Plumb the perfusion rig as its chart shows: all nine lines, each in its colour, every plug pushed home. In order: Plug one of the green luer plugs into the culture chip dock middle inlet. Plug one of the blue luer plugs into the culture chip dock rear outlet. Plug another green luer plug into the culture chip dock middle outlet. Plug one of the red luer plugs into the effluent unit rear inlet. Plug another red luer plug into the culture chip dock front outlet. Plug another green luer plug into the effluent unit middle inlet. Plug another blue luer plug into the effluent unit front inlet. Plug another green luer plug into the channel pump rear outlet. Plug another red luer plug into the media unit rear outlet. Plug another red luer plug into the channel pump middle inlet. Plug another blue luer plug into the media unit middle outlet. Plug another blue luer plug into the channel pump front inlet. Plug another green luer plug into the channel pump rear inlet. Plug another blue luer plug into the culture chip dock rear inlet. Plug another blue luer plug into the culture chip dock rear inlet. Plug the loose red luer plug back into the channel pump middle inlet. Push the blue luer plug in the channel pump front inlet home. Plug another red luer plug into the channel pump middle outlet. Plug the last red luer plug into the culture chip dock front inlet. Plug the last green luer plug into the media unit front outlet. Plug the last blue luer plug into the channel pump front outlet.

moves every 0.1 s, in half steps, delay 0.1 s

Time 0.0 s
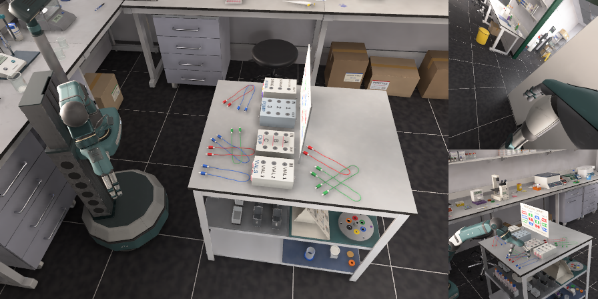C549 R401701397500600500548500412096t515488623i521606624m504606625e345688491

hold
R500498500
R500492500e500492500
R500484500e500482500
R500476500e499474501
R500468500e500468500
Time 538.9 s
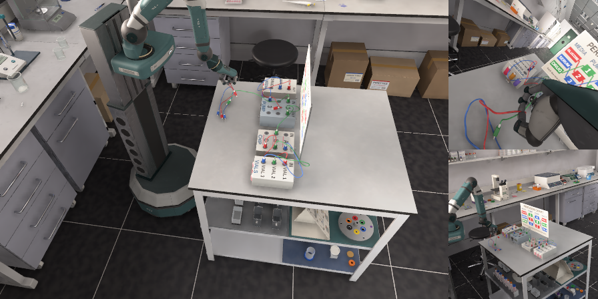C549 R495758585500600500600500497000t518537606i523548607m507545563e453619583

R488474453500514500500
R486472449500514500500
R486472449500514500500
R489478457500512500500
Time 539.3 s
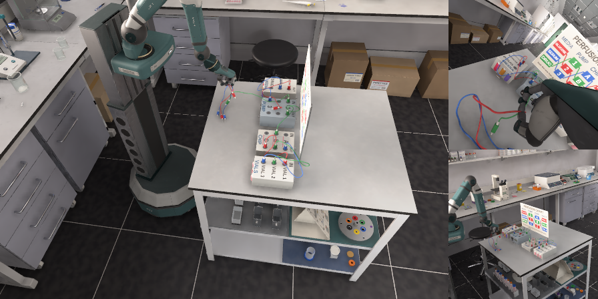C549 R493753576500600500599500488000t518537606i523548607m507545563e448615578

R492484466499508501500
R495492480499504501500
hold
hold
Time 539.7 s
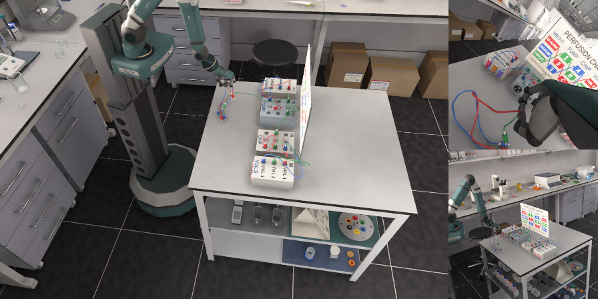C549 R491750570500600500599500483000t518537606i523548607m507545563e444612575

hold
hold
hold
hold
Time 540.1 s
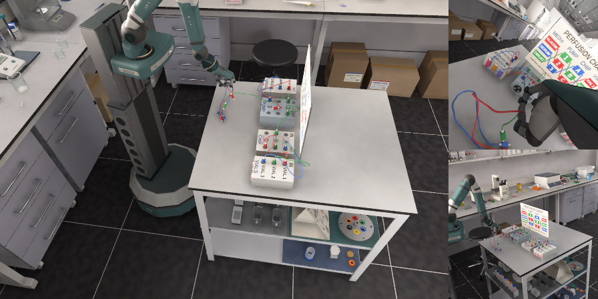C549 R491750570500600500599500483000t518537606i523548607m507545563e444612575

hold
hold
hold
hold
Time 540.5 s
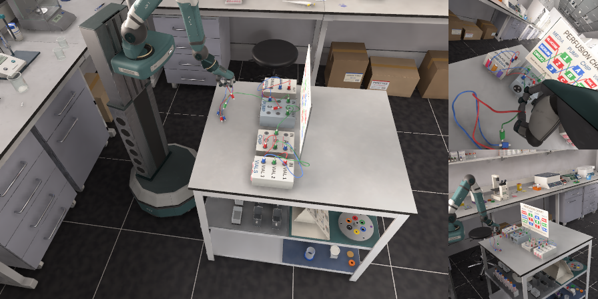C549 R491750570500600500599500483000t518537606i523548607m507545563e444612575

R503502489
R506508475496500501500
R509514461493500501500
R511520451490498501500
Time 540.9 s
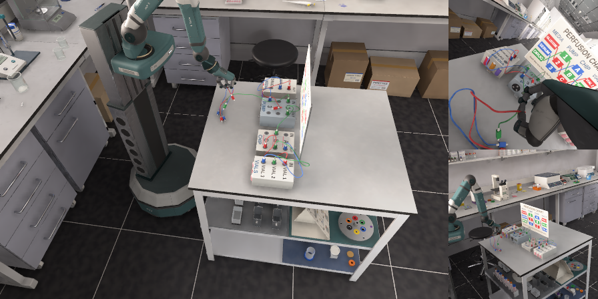C549 R492751567499600498599500483000t518537606i523548607m507545563e445612573

R511520445489498500500
R511520442487498501500
R511520445487496501500
R508518453484492501500
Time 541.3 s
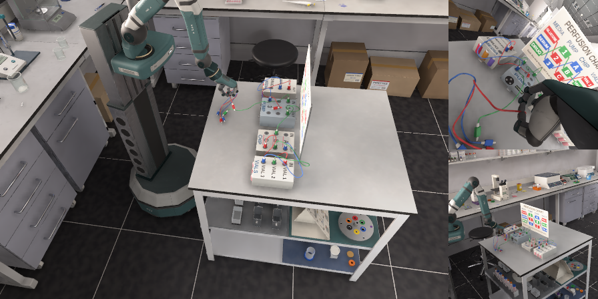C549 R495756556499600490599500485000t518537606i523548607m507545563e448616568

R505512468482484498500
R502508482476476495500
R500506492473472495500
R500506494472472494500
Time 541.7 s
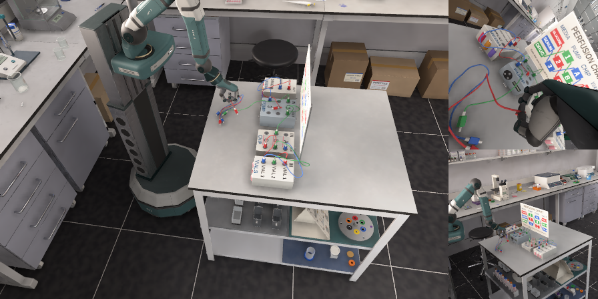C549 R496758550503597476600497498000t518537606i523548607m507545563e450620564

R500506494472472494500
R499506496470474495500
R499506496470474495500
R499506496470474495500
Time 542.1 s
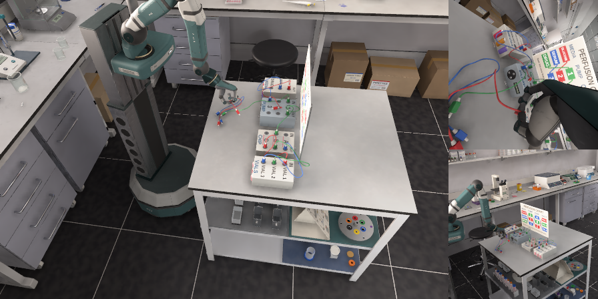C549 R496759548514589456598495521000t518537606i523548607m507545563e454624564

R499508496470476495500
R499508496470476495500
R499506496475480497500
R499504496480486497500
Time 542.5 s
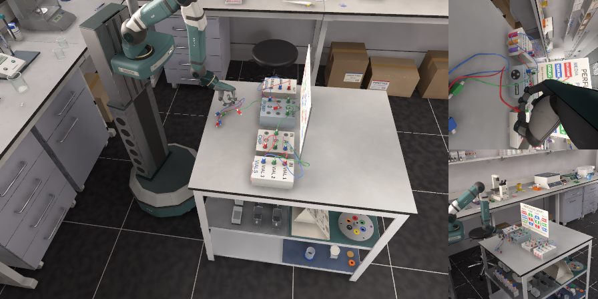C549 R497760546525577442593498538000t518537606i523548607m507545563e457629563

hold
R500502500497498500500
R500500500
hold
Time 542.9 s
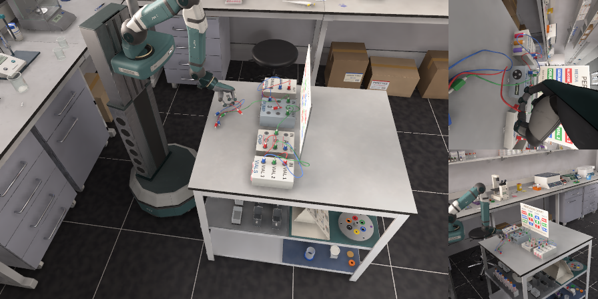C549 R497761546527575439591500541000t518537606i523548607m507545563e458630563

hold
hold
hold
hold
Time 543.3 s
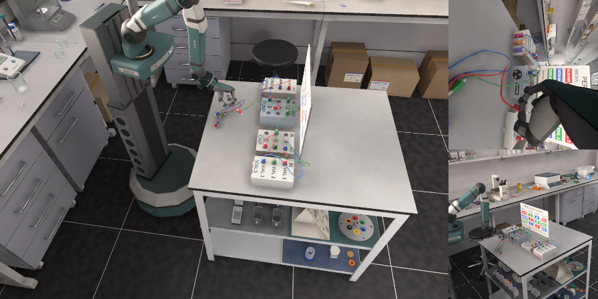C549 R497760546527575439591500541000t518537606i523548607m507545563e458630563

hold
hold
hold
hold
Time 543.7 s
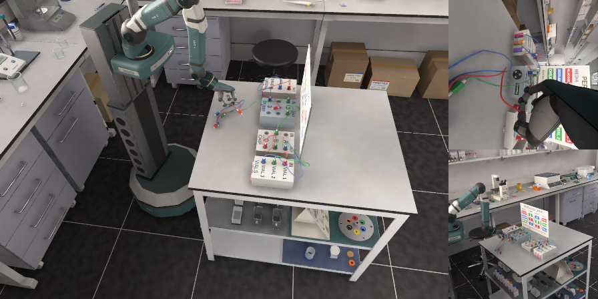C549 R497760546527575439591500541000t518537606i523548607m507545563e458630563

hold
R500492503504502501500
R498482507510506502500
R497466511517512503500
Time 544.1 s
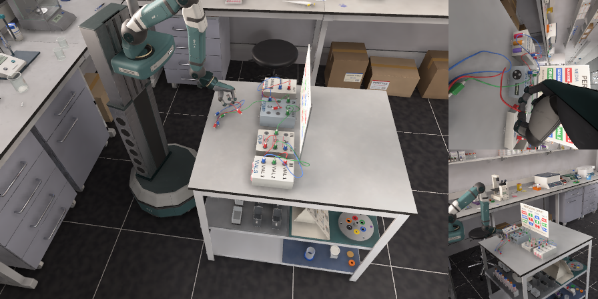C549 R497759546526576441592500540000t518537606i523548607m507545563e458629563

R494454514524516505500
R494446517528520506500
R496444518531522506500
R496442518530522507500
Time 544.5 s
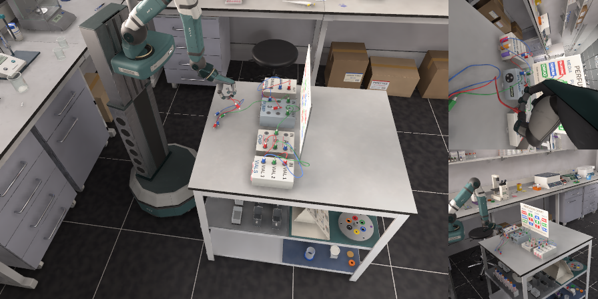C549 R495750550517586452596496528000t518537606i523548607m507545563e449618566

R493442518528522506500
R493444518528524506500
R494444517527526507500
R493442507524526507500
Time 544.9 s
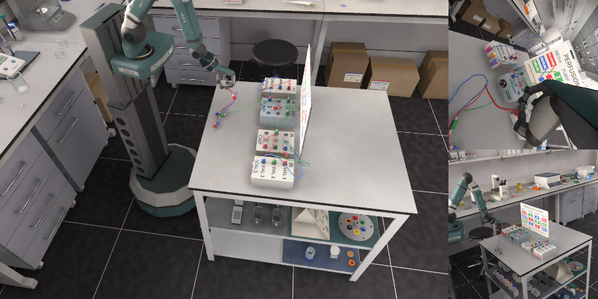C549 R493737555505596471600497508000t518537606i523548607m507545563e433604572

R490442496521526505500
R486440480517526503500
R483440466514526500500
R484440457510526499500
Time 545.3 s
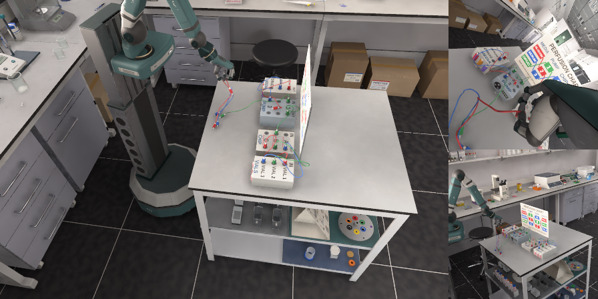C549 R491727553499598483600499492000t518537606i523548607m507545563e422598574

R481440455510526499500
R481438455510526499500
R481438455509526497500
R481438452509526497500
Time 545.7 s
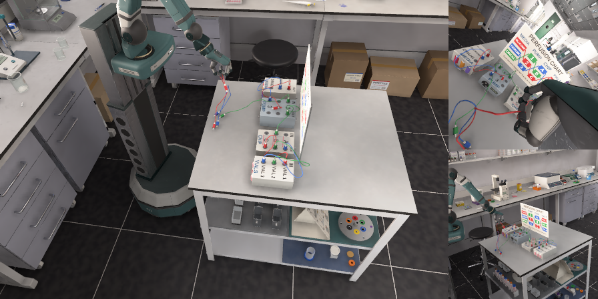C549 R487714545498600490596499473000t518537606i523548607m507545563e409594576

R479440453509526497500
R481442455509526497500
R482446459509524497500
R485458467506518497500
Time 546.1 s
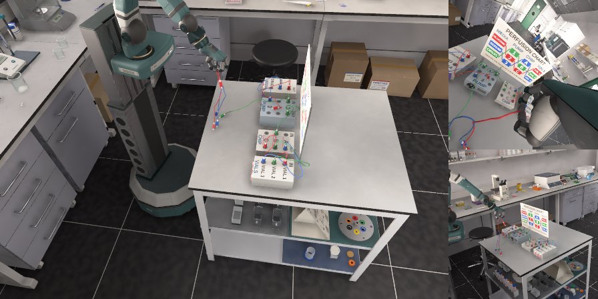C549 R484702536499600497589499455000t518537606i523548607m507545563e399592579

R489472477504512499500
R495486486
R499496493500502500500
hold
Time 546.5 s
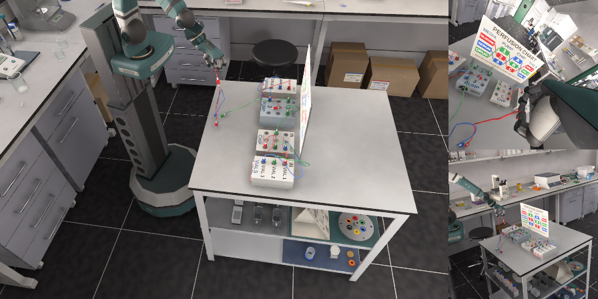C549 R482696532500600500586500448000t517537606i523548607m507545563e394592581

hold
hold
hold
hold
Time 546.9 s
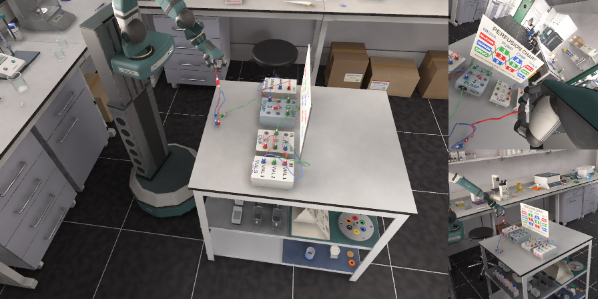C549 R482696532500600500586499448000t517537606i523548607m507545563e395592581

hold
hold
hold
hold
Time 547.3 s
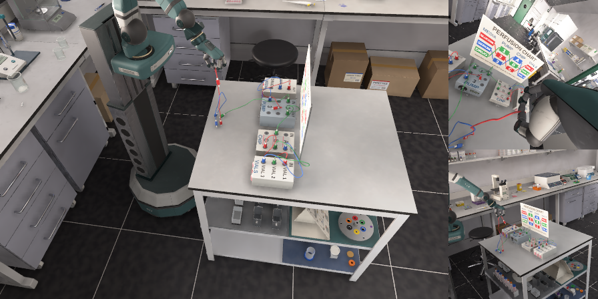C549 R482697532500600500586500448000t517537606i523548607m507545563e395592581

hold
hold
hold
hold
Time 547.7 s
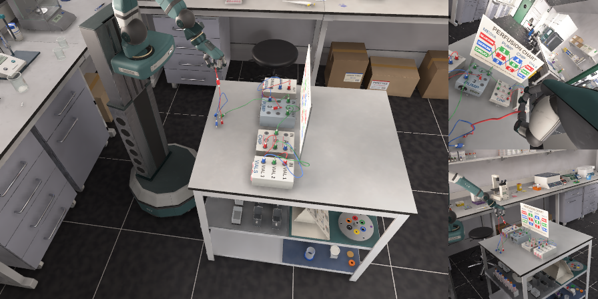C549 R482697532500600500586500448000t517537606i523548607m507545563e395592581

hold
hold
hold
hold
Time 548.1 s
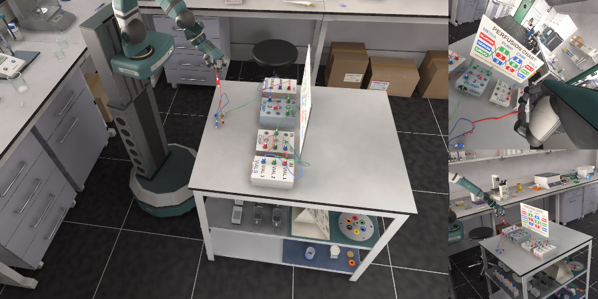C549 R482697532500600500586500448000t517537606i523548607m507545563e395592581

hold
hold
hold
hold
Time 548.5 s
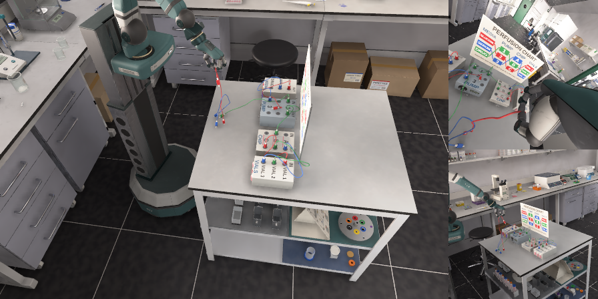C549 R482697532500600500586500448000t517537606i523548607m507545563e395592581

hold
hold
hold
hold
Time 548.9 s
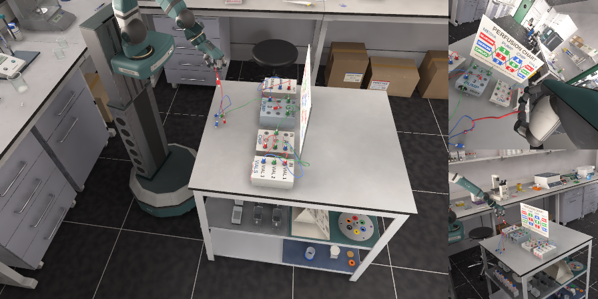C549 R482697532500600500586500448000t517537606i523548607m507545563e395592581

hold
hold
hold
hold
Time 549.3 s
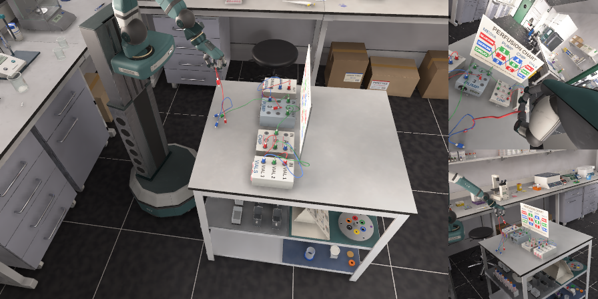C549 R482697532500600500586500448000t517537606i523548607m507545563e395592581

hold
hold
hold
hold
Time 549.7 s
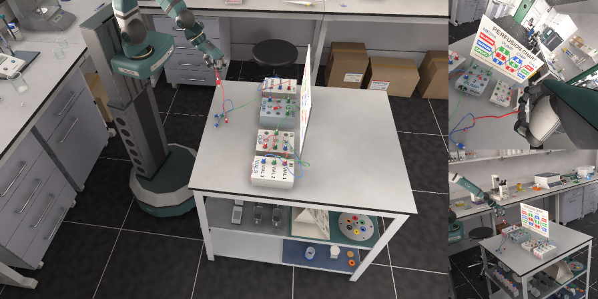C549 R482697532500600500586499448000t517537606i523548607m507545563e395592581

hold
hold
hold
hold
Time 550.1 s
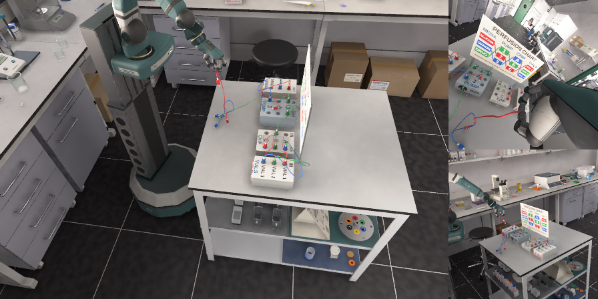C549 R482697532500600500586500448000t517537606i523548607m507545563e395592581

hold
hold
hold
hold
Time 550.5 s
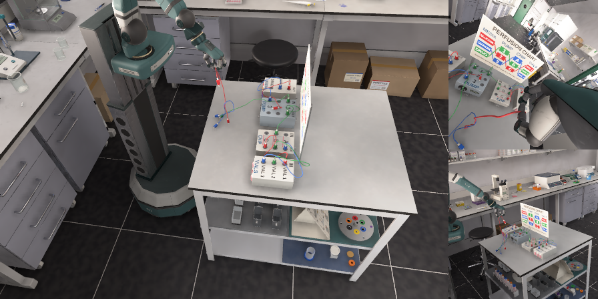C549 R482697532500600500586499448000t517537606i523548607m507545563e395592581

hold
hold
hold
hold
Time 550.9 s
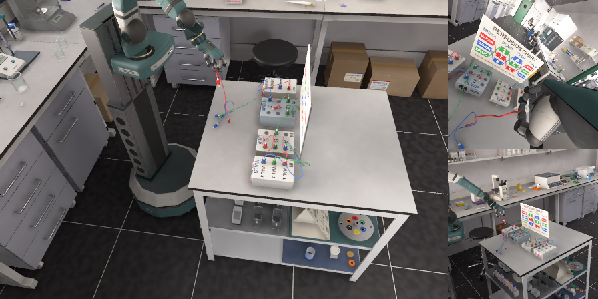C549 R482697532500600500586500448000t517537606i523548607m507545563e395592581

hold
hold
hold
hold
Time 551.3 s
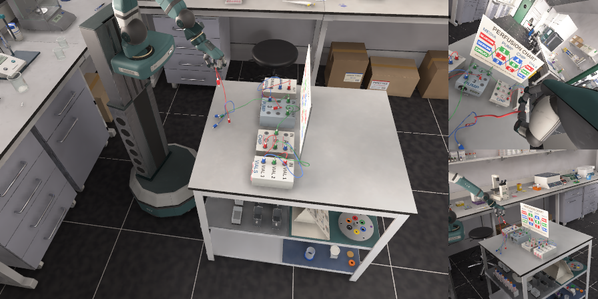C549 R482697532500600500586499448000t517537606i523548607m507545563e395592581

hold
hold
hold
hold
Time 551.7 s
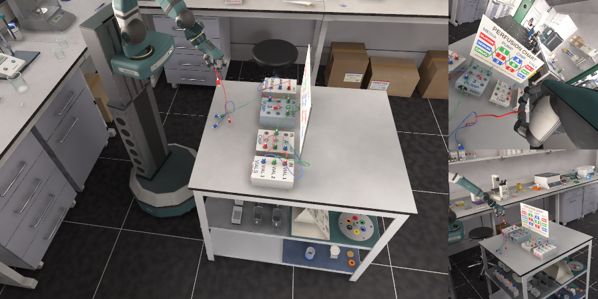C549 R482697532500600500586499448000t517537606i523548607m507545563e395592581

hold
R499498493500502500500
R499498484500504500500
R500496472500506500500
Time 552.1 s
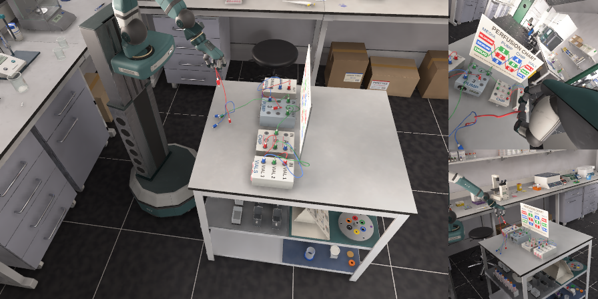C549 R482696531500600500585499448000t517537606i523548607m507545563e395592581

R501494458500510500500
R501492449500512500500
R499492448501510501500
R499492448500510500500
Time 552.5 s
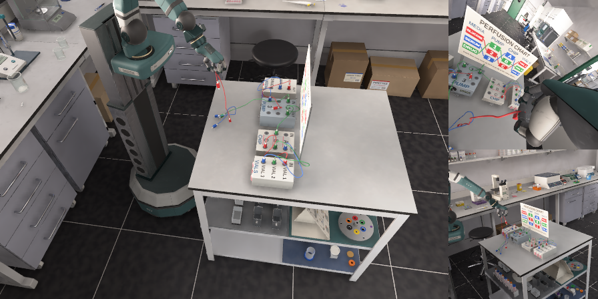C549 R482695523500600500581500442000t517537606i523548607m507545563e397592579

R499492448500510500500
R498492449500510500500
R498492452500508500500
R499494462500506500500
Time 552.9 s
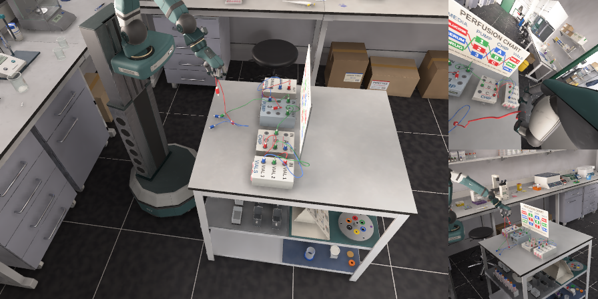C549 R482693512500600501577501436000t517537606i523548607m507545563e401593575

R497496475500504500500
R497498486
hold
R499500499499500499500
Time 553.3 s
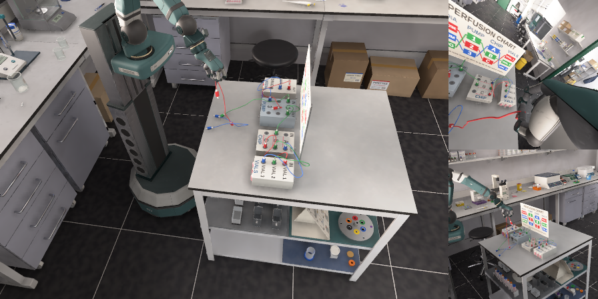C549 R482693508500600501575501434000t517537606i523548607m507545563e402593573

hold
R500500500500500500500
hold
hold
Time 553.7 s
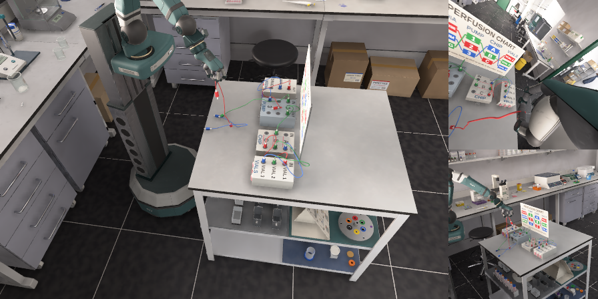C549 R482693508500600500575500434000t517537606i523548607m507545563e402593573

hold
hold
hold
hold
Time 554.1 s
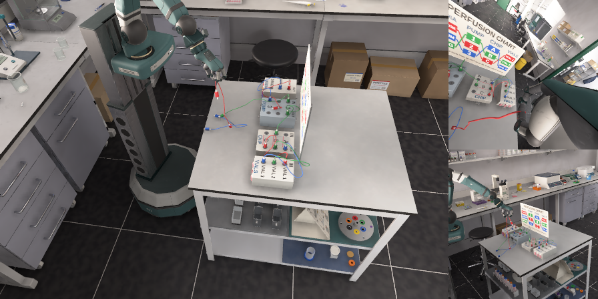C549 R482693508500600500575500434000t517537606i523548607m507545563e402593573

hold
hold
hold
hold
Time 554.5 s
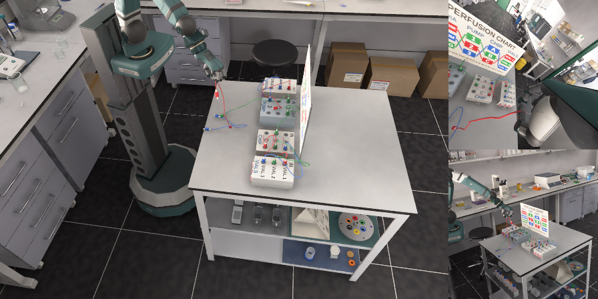C549 R482693508500600500575500434000t517537606i523548607m507545563e402593573

hold
hold
hold
hold
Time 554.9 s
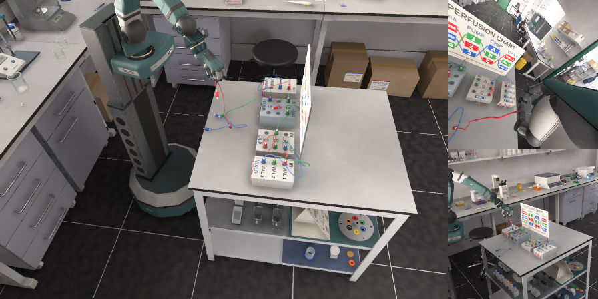C549 R482693508500600500575500434000t517537606i523548607m507545563e402593573

hold
hold
hold
hold
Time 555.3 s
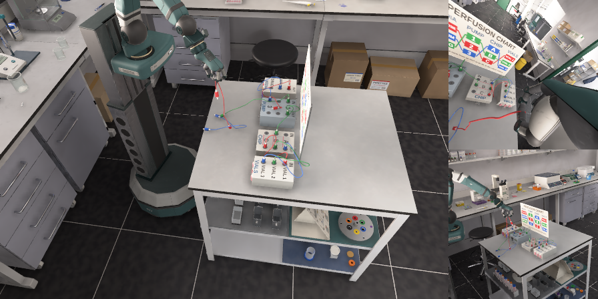C549 R482693508500600500575500434000t517537606i523548607m507545563e402593573

R501504504
R503508509500498500500
R508516514500496500500
R511522520500494500500
